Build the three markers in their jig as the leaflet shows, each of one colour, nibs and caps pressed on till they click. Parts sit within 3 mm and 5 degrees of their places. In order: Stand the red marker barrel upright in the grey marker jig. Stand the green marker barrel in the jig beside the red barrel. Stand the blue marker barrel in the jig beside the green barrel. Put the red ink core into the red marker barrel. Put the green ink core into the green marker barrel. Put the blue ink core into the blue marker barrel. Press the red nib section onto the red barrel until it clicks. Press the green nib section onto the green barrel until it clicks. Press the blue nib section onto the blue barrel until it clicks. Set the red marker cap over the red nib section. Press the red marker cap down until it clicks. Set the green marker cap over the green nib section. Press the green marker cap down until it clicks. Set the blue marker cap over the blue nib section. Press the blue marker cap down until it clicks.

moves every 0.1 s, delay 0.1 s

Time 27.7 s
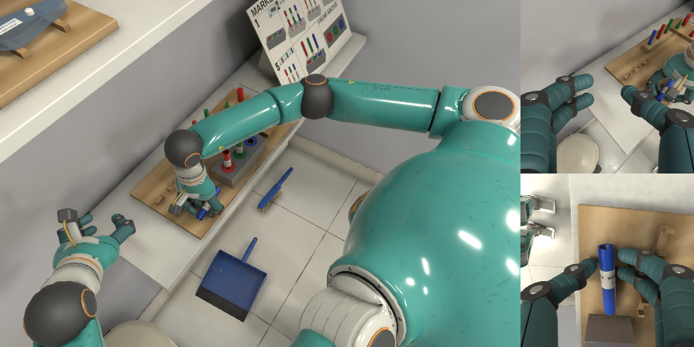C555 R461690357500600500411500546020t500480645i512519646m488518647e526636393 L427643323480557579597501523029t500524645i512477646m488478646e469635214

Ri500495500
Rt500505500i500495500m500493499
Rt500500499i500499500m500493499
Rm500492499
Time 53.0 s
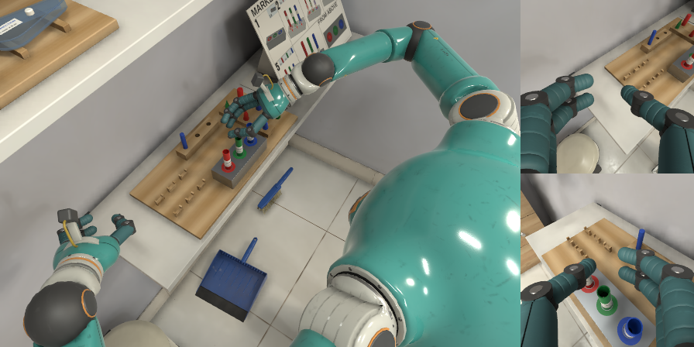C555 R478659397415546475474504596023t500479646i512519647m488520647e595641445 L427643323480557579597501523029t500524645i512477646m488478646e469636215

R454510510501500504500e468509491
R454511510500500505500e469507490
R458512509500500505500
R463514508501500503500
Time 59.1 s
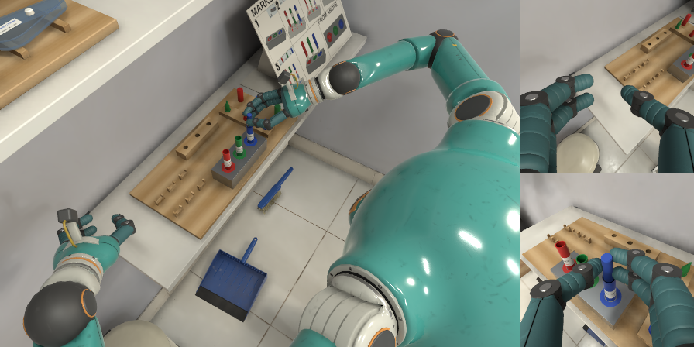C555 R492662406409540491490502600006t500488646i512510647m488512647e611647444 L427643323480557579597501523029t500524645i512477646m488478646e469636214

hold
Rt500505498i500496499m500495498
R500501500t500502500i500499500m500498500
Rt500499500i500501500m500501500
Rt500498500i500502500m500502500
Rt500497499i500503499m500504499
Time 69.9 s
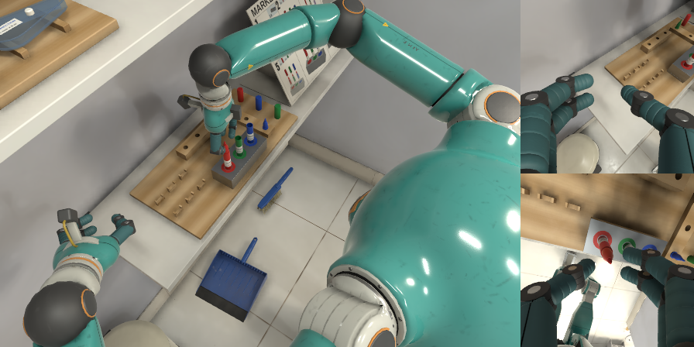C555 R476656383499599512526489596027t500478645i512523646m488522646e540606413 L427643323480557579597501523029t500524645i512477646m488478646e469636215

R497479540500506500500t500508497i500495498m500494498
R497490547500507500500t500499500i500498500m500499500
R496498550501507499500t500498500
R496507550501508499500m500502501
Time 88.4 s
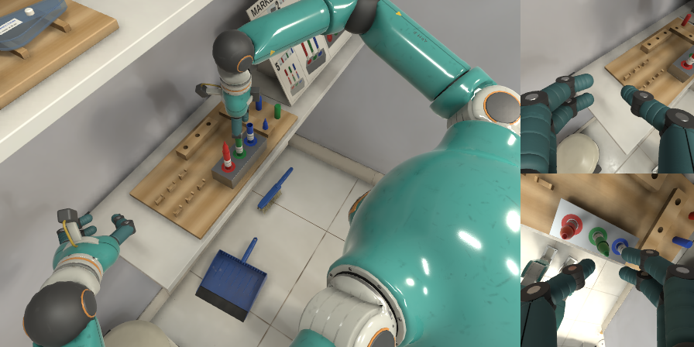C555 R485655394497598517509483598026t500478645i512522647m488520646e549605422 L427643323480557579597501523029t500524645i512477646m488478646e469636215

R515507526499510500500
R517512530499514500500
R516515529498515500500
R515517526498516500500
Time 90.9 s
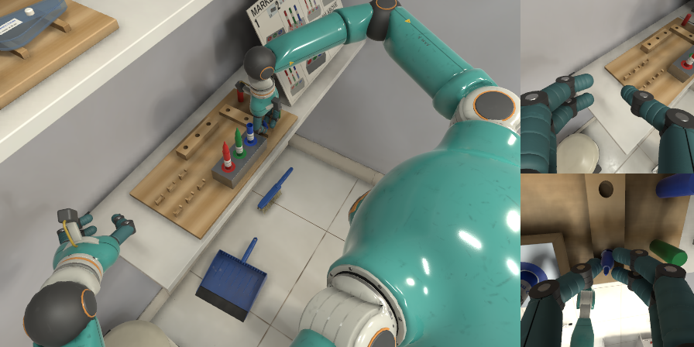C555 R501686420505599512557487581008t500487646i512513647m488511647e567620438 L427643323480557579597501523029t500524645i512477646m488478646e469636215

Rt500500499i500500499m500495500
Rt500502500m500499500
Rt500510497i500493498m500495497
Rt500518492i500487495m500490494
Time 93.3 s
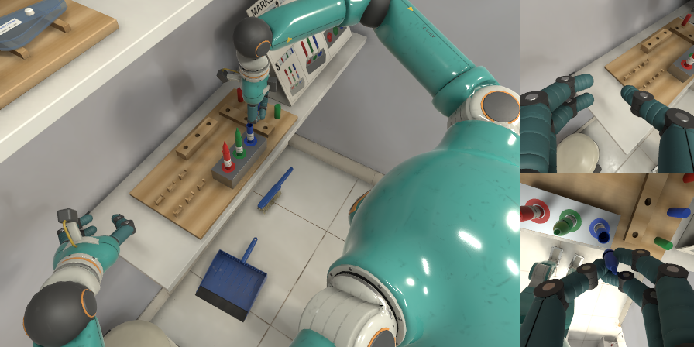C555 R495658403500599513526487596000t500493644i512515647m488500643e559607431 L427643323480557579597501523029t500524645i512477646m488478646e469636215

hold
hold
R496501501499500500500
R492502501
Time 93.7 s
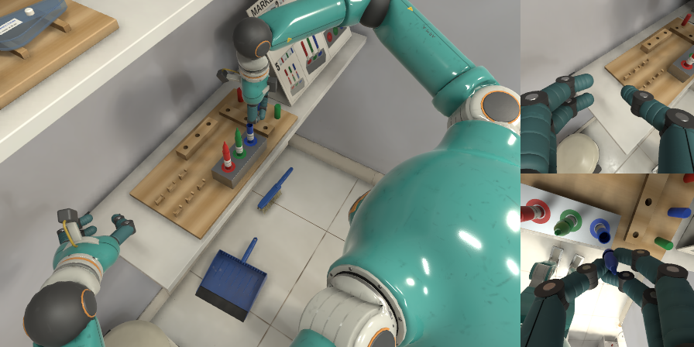C555 R495658403500599513526487596000t500493644i512514647m488500643e559607431 L427643323480557579597501523029t500524645i512477646m488478646e469636215

R491506501499500500500
R492508501498500500500
R495507500
R498506500
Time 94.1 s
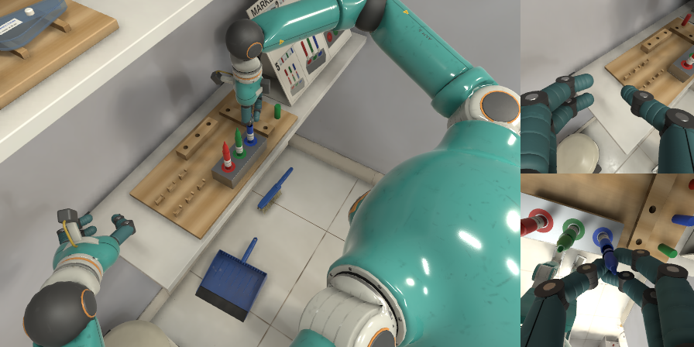C555 R491660403501599511526490596000t500493644i512514647m488500643e557609430 L427643323480557579597501523029t500524645i512477646m488478646e469636215

R499506500i500478490m500493496
R500505500
R500505500
R500505500
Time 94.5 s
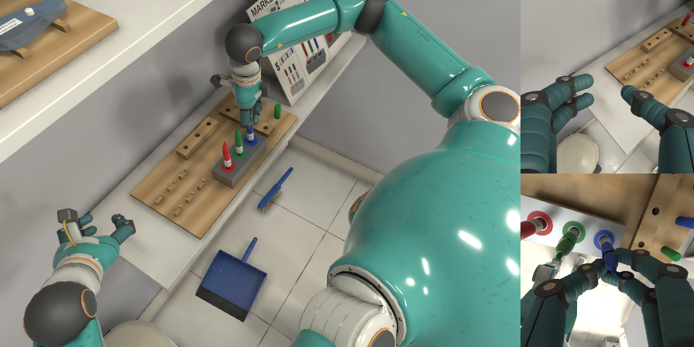C555 R491663403500599511526490596000t500493644i512514647m488500643e556610430 L427643323480557579597501523029t500524645i512477646m488478646e469636215

hold
R500501500
hold
hold
R500503500t500516491i500477489m500492496
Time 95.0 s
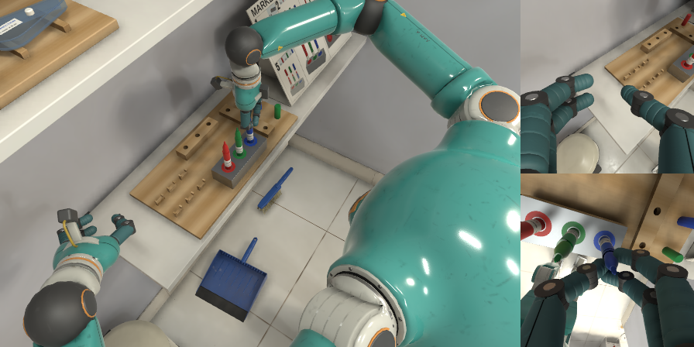C555 R491664403500599511526490596000t500493644i512514647m488500643e556611430 L427643323480557579597501523029t500524645i512477646m488478646e469636215

R500506500
R500507500
R500508500e502499501
R501511500e501501501
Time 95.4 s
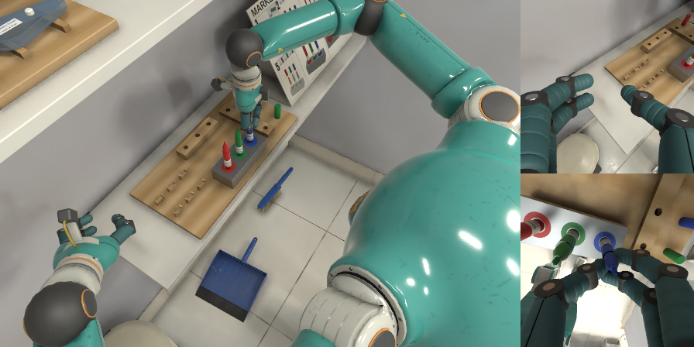C555 R490665403500599511526490596000t500494644i512514646m488499643e556611430 L427643323480557579597501523029t500524645i512477646m488478646e469636215

R501513500
R501514501t500519490i500480493m500492496
R501516501
R501516501
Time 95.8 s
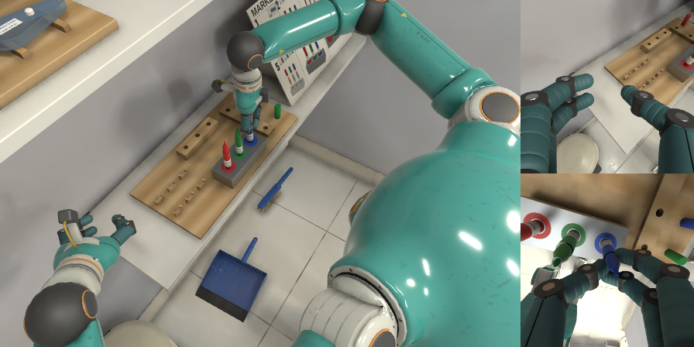C555 R490666403499599511526489596000t500495643i512516646m488500643e557611430 L427643323480557579597501523029t500524645i512477646m488478646e469636215

Rt500516491i500479492
Rt500515492m500492496
hold
R501514501t500510495i500485495m500495497
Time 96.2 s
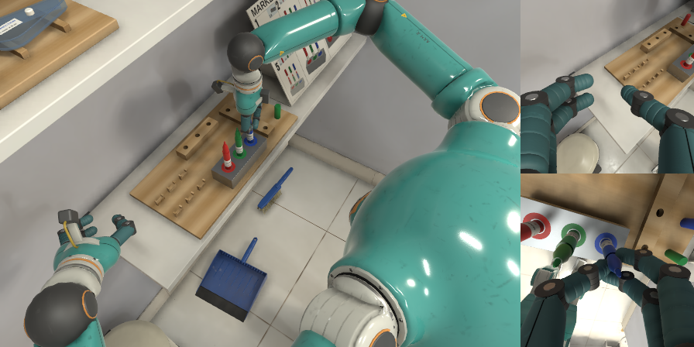C555 R490666403499599512527489596000t500496642i512517646m488500643e556611430 L427643323480557579597501523029t500524645i512477646m488478646e469636215

R500507501499500499500t500503498i500495499m500498499
R500501500500500500500t500499500i500500501m500501500
R500500500t500498500i500502500m500502500
Rt500497500i500503500m500503500
R500500500t500496500i500504499m500504500
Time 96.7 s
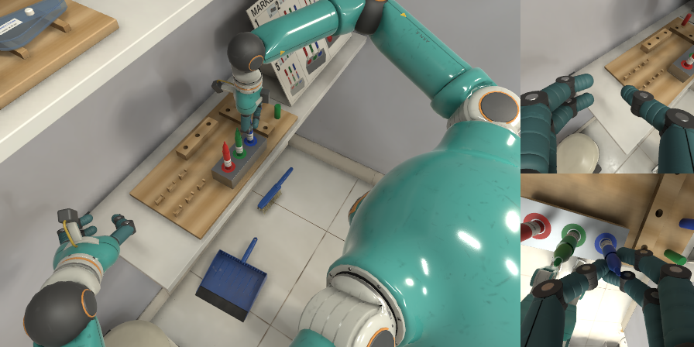C555 R490666403498599512526489596000t500494643i512518647m488501643e557611430 L427643323480557579597501523029t500524645i512477646m488478646e469636215

R500498500t500488502i500510500m500516503
R500494500t500487502m500517503
R500490500t500489502i500503500m500515503
R500485500t500493501i500497500m500509501
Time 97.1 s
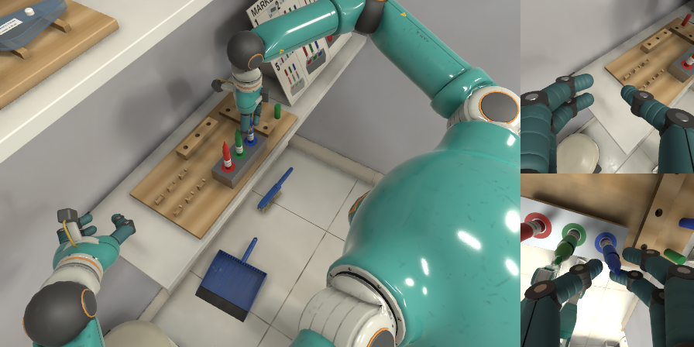C555 R490665403499599512526489596018t500484644i512526647m488513645e557610430 L427643323480557579597501523029t500524645i512477646m488478646e469636215

R500480501t500497501i500494500m500503501
R499474505501500503500
R498471511502501506500
R497473521503502509500m500501500
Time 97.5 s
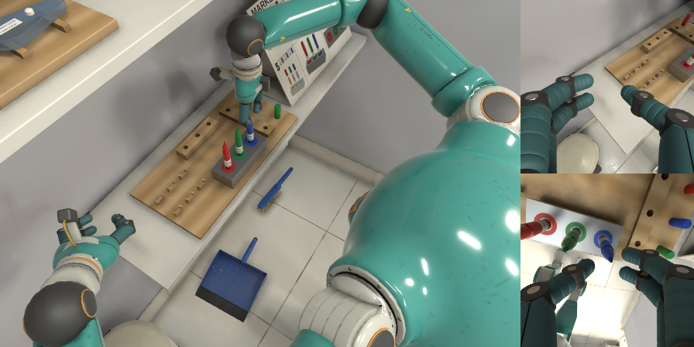C555 R490656404497599512527489596027t500478645i512523647m488521647e558606430 L427643323480557579597501523029t500524645i512477646m488478646e469636215

R496480530504502512500
R495489534504501515500
R495497534504501516500
R496503532504501516500
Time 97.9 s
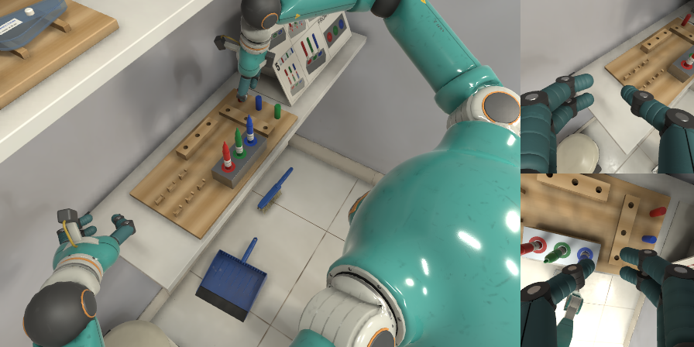C555 R489647416480596519531488594026t500478645i512521647m488521647e567603434 L427643323480557579597501523029t500524645i512477646m488478646e469636215

R496506530504501516500
R496509529504502516500
R496512528504502517500
R496515526504501517500
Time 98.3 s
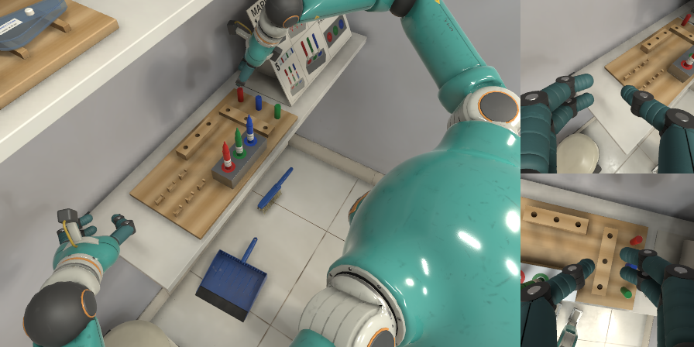C555 R487649430458587526536489593026t500478645i512521647m488521647e580608440 L427643323480557579597501523029t500524645i512477646m488478646e469636215

R496517526503501517500
R496519525503501517500
R497522524503501517500e523519506
R497528523503501516500
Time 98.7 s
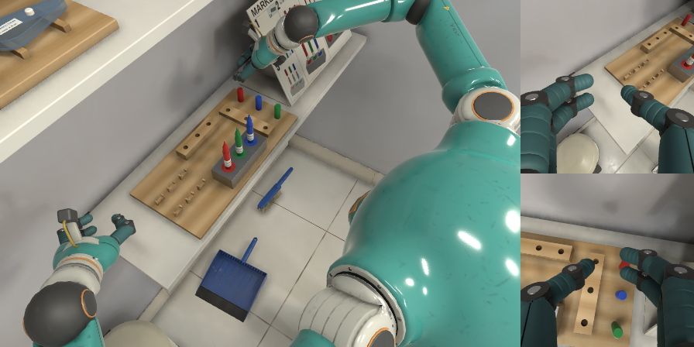C555 R485655442439572533541493591026t500478645i512521647m488521647e591616444 L427643323480557579597501523029t500524645i512477646m488478646e469636215

R497532520503500516500
R498537516502500514500
R498536512502500512500
R499529507501500508500
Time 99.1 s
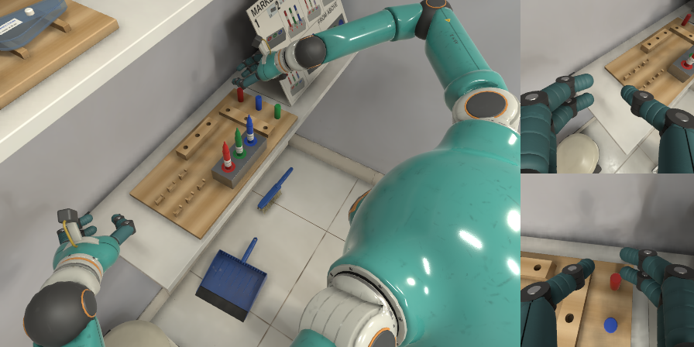C555 R484669451425555536542498591026t500478645i512521647m488521647e600628446 L427643323480557579597501523029t500524645i512477646m488478646e469636214

R500520502501500504500
R500509501501500502500
hold
hold
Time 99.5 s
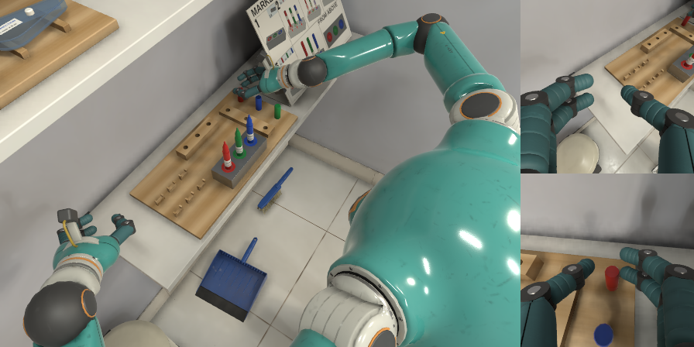C555 R484678453421548537542500591026t500478645i512521647m488521647e602637446 L427643323480557579597501523029t500524645i512477646m488478646e469636214

R500500500
hold
R500503501
R500507502
R501513502e499504500
R501517501t500504500i500495500m500496500
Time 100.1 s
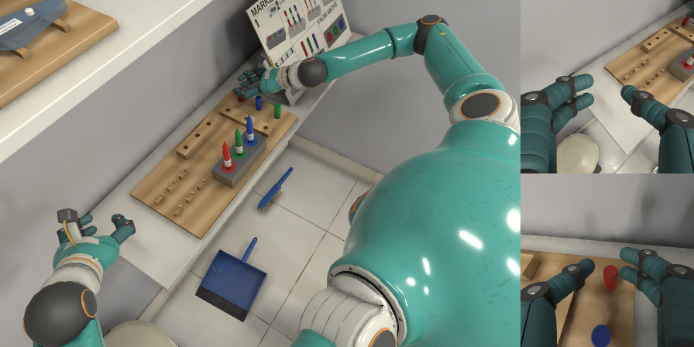C555 R484679453420548537542500591026t500478645i512521647m488521647e602638446 L427643323480557579597501523029t500524645i512477646m488478646e469636214

R500515501t500505500m500495500
R500509500t500505500i500494500m500495500
R500504500t500505500i500494500m500495500
R500502500t500505500i500494500m500495500
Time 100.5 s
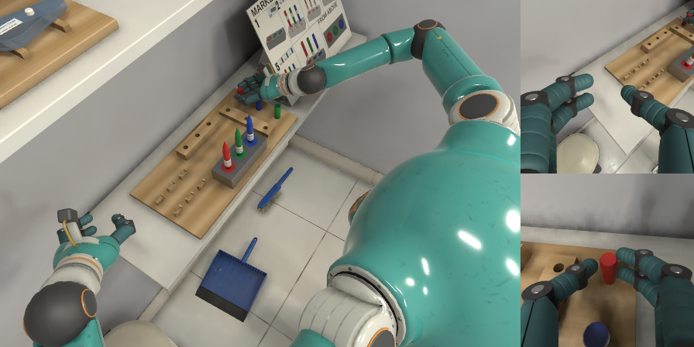C555 R484685454420548537542500591018t500482645i512517647m488518647e601641445 L427643323480557579597501523029t500524645i512477646m488478646e469636215

Rt500505500i500494500m500495500
Rt500502499i500498499m500498499
R500500500t500505497i500496497m500496498
R500496500i500495497
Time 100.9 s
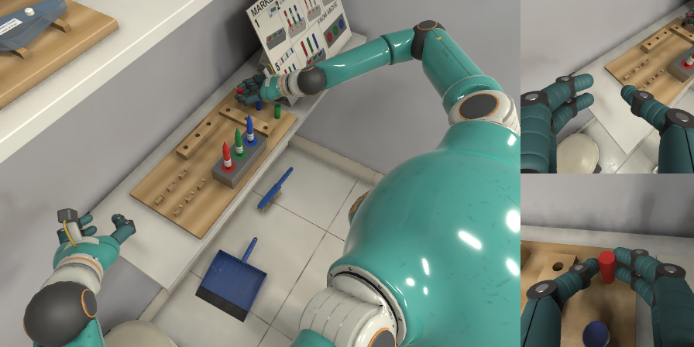C555 R484685454420548537542500591014t500484646i512514648m488515647e601641445 L427643323480557579597501523029t500524645i512477646m488478646e469636215

R500491500t500507498i500494498m500495499
R500485500i500495499m500495499
R500481499
R499475492
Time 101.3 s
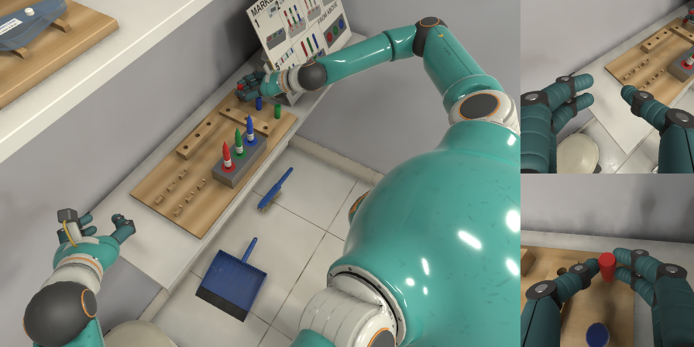C555 R484681454420548537542500591012t500485646i512514647m488515647e602639446 L427643323480557579597501523029t500524645i512477646m488478646e469636215

R498471482
R496470470500500499500e488484500
R495472461e482486499
R495474456
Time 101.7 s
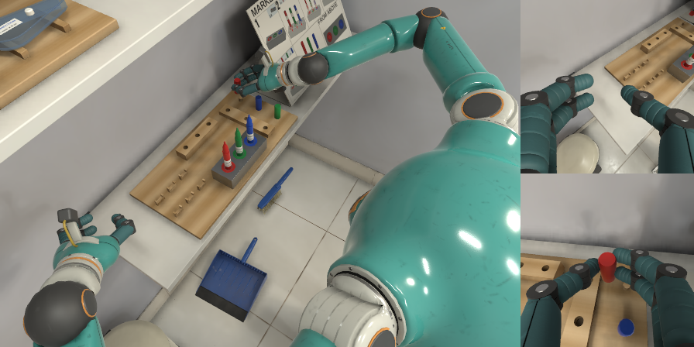C555 R482668444421548537542500591012t500485646i512514647m488515647e599633446 L427643323480557579597501523029t500524645i512477646m488478646e469636215

R495478455
R495479454500500499500
R494480452
R494482452e462492490
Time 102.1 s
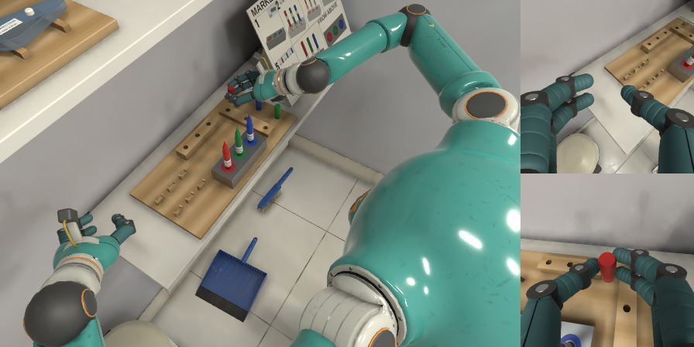C555 R480659424421549537542500591012t500485646i512514647m488515647e588630445 L427643323480557579597501523029t500524645i512477646m488478646e469636214

R495483453e461490487
R495484452499500499500
R495485452
R495487453
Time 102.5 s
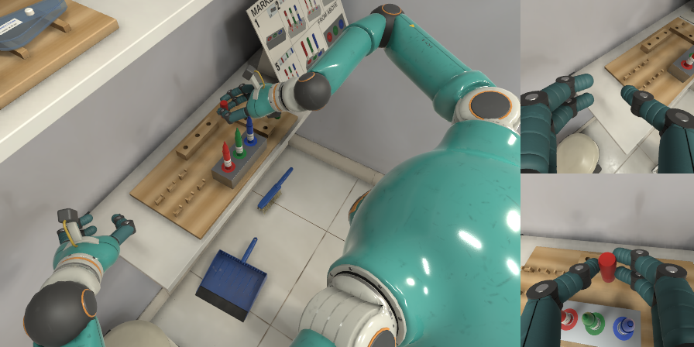C555 R476651402422550536542500591012t500485646i512514647m488515647e571626440 L427643323480557579597501523029t500524645i512477646m488478646e469636215

R495489457
R496492468
R498496480
R499499492
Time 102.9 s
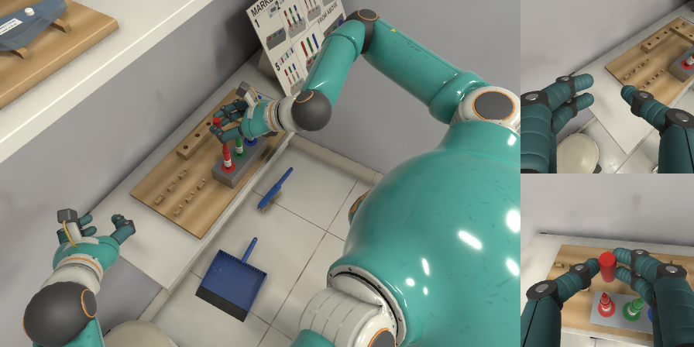C555 R474647386422551536542500591012t500485646i512514647m488515647e555624431 L427643323480557579597501523029t500524645i512477646m488478646e469636215

R499500498
hold
R500500500
R501500500
R504501500500500498500
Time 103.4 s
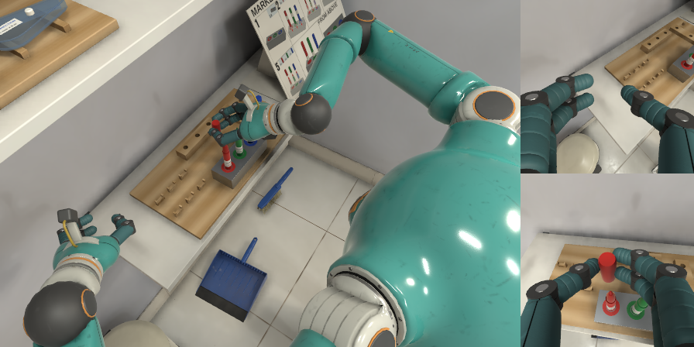C555 R474647385422551536542501591012t500485646i512514647m488515647e553624429 L427643323480557579597501523029t500524645i512477646m488478646e469636215

R506502499499500497500
R506504498498500496500
R506508498497500495500
R504510499498500496500
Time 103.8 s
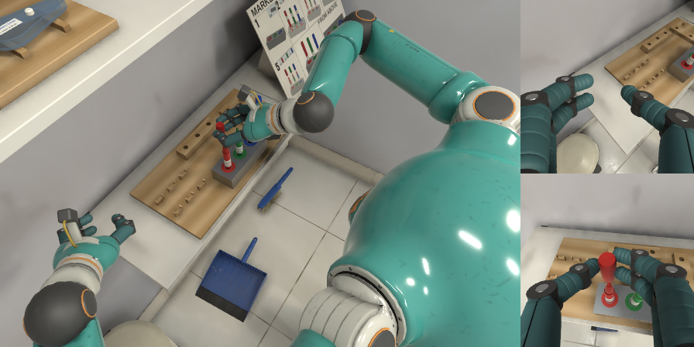C555 R476649384424555535542501591012t500485646i512514647m488515647e553624430 L427643323480557579597501523029t500524645i512477646m488478646e469636215

R501512500
R500514499
R500514499
R500512500
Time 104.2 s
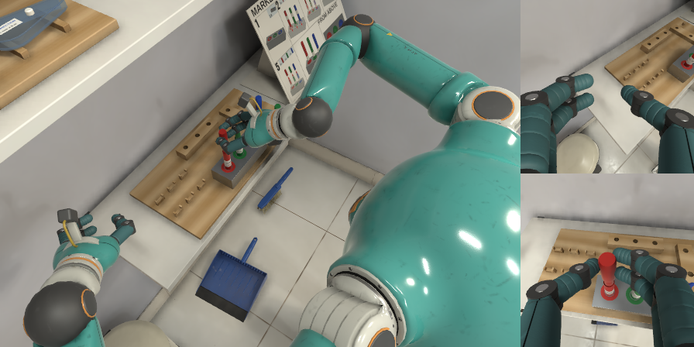C555 R477654384426558534542501591012t500485646i512514647m488515647e553626430 L427643323480557579597501523029t500524645i512477646m488478646e469636215

R500511500
R500510500
R500507500
R500504500
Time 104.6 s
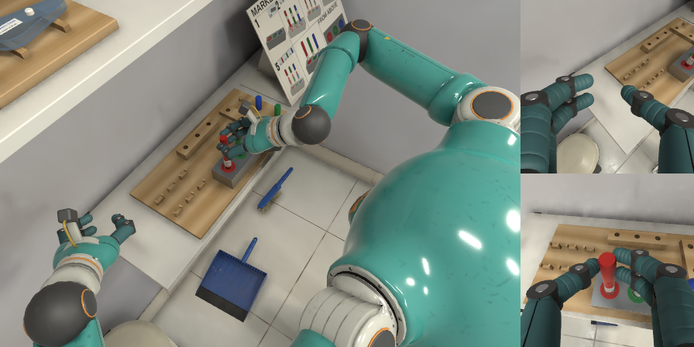C555 R477659384426557534542501591012t500485646i512514647m488515647e553629430 L427643323480557579597501523029t500524645i512477646m488478646e469636215

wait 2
Rt500503499i500498500m500497499
R500501500t500499500i500499500m500499500
Rt500498500i500501500m500502500
Rt500497500i500503500m500503500
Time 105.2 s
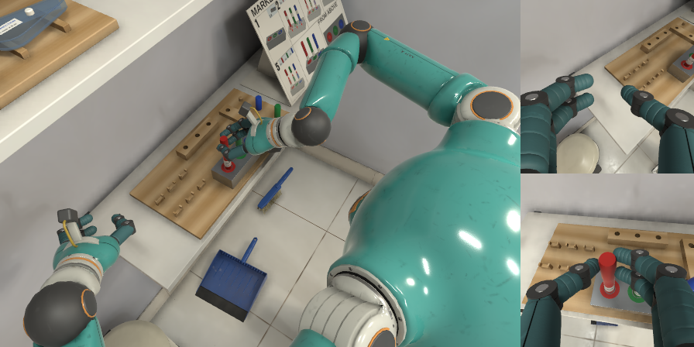C555 R477659384426557534542501591013t500484646i512514647m488515647e553630430 L427643323480557579597501523029t500524645i512477646m488478646e469636215

R500499500t500496500i500505500m500504500
R500497500t500495500i500507500m500506500
R500492500m500504500
R500488500i500503500
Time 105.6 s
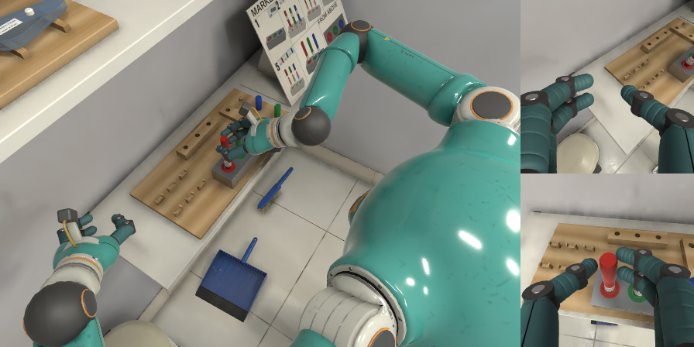C555 R477659384426558534542501591021t500480646i512518647m488519647e553630430 L427643323480557579597501523029t500524645i512477646m488478646e469636215

R499484500500500498500i500501499
R497481499499500496500e497482497
R494481495498500494500
R492483491498500493500
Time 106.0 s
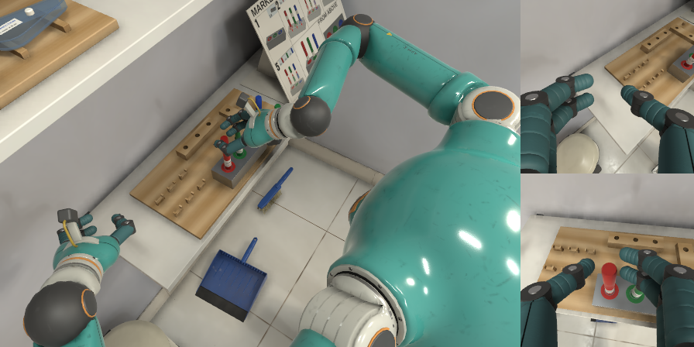C555 R476653384427560534542500591026t500478646i512521647m488521647e552625429 L427643323480557579597501523029t500524645i512477646m488478646e469636215

R493494491498499494500
R495504493
R497509498500500499500
R499510501
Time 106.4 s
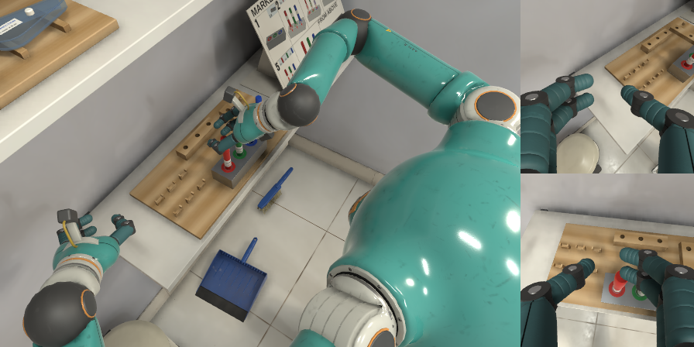C555 R473649380432566531541500591026t500478646i512521646m488521647e549621426 L427643323480557579597501523029t500524645i512477646m488478646e469636215

R500508502
R501509502
R500511503499500499500
R500513503m500502501
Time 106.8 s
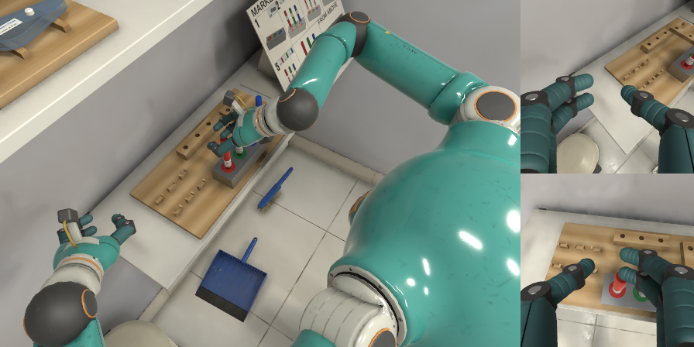C555 R473651381432566532542499591025t500478646i512521646m488519646e549622426 L427643323480557579597501523029t500524645i512477646m488478646e469636215

R501515503m500503502
R501517502m500505502
Rm500506503
R501516501m500508504
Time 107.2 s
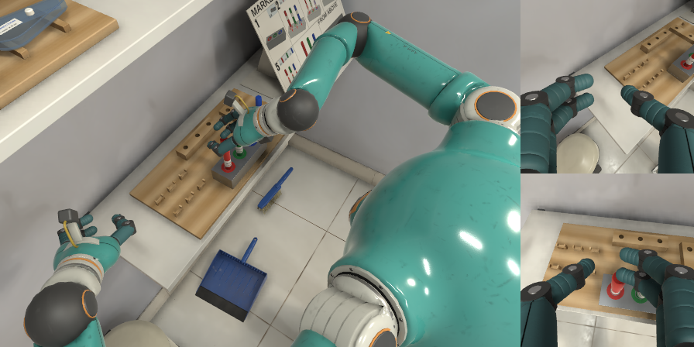C555 R473652382431565532542499591024t500478646i512521646m488516644e549623427 L427643323480557579597501523029t500524645i512477646m488478646e469636215

Rm500509505
Rm500511506
R500514500m500512506
R500504497m500513507
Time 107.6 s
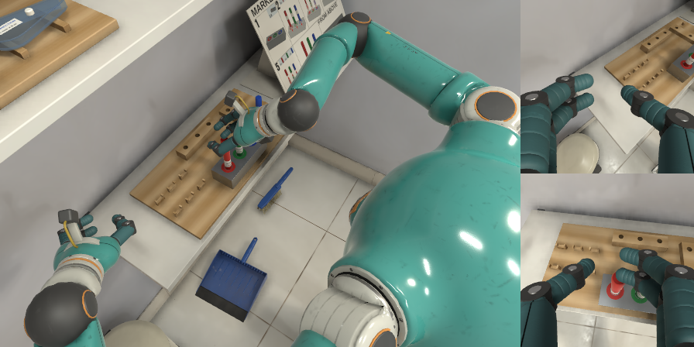C555 R473652382431565532542499591024t500478646i512521646m488517644e549623427 L427643323480557579597501523029t500524645i512477646m488478646e469636215

R499494497498499498500m500512506
R494493510499496500500m500509504
R493495527499492502500m500502501
R502502539499486502500m500495498
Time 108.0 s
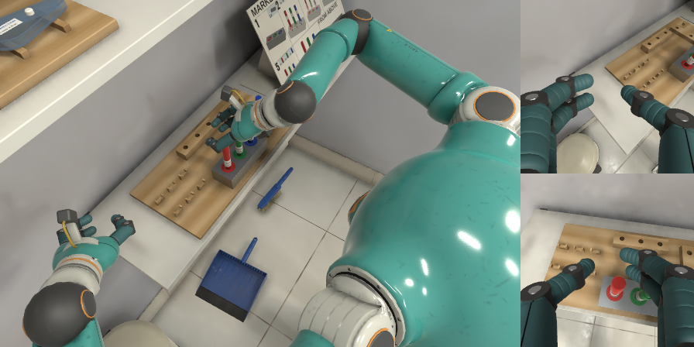C555 R472650384431566529538499593030t500478646i512521646m488529650e550622427 L426643323480557579597501523029t500524645i512477646m488478646e469636215

R512507545499481503500m500493497
R517510544500479504500m500493497
R519511540500480504500
R520512536499483504500
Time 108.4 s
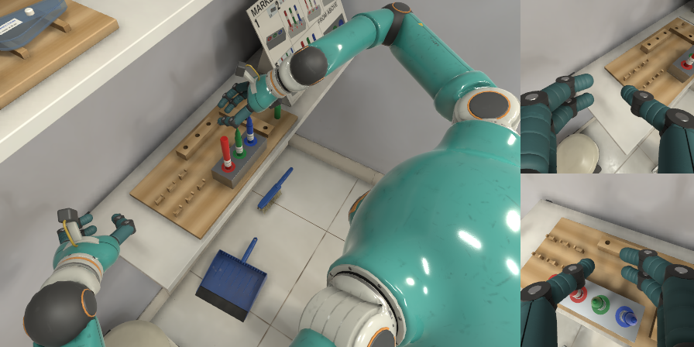C555 R478653402423563509511500599027t500478646i512521646m488522647e576627442 L427643323480557580597501523029t500524645i512477646m488478646e469636215

R520512534499487504500
R520512533499492505500e551499505
R521513531499497505500e543498501
R523516530500503504500e539501499
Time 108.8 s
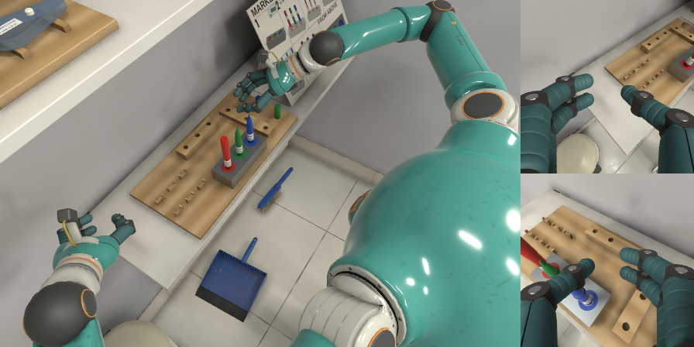C555 R487658417418557496495500600026t500478646i512521646m488521647e602628446 L427643323480557580597501523029t500524645i512477646m488478646e469636215

R524518529500508504500e535504497
R526519527500512505500e535505496
R527523526500515504500e532510495
R529526522500515504500
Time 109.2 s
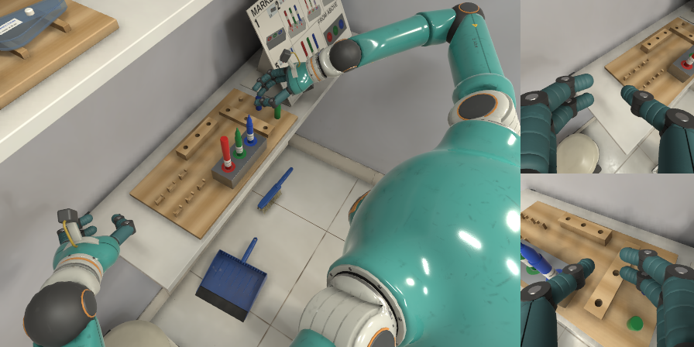C555 R499666429415552507508500600026t500478646i512521646m488521647e618629444 L427643323480558579597501523029t500524645i512477646m488478646e469636215

R528527517501513503500
R521524509501509502500
R513516502
R506508499500501500500
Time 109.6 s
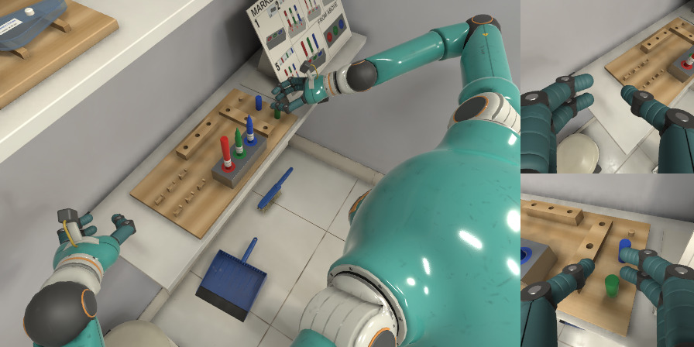C555 R510676435415548522524499597026t500478646i512521646m488521647e629635441 L427643323480557579597501523029t500524645i512477646m488478646e469636214

hold
hold
R500503501
R501507502
R501513502499501500500e503516498
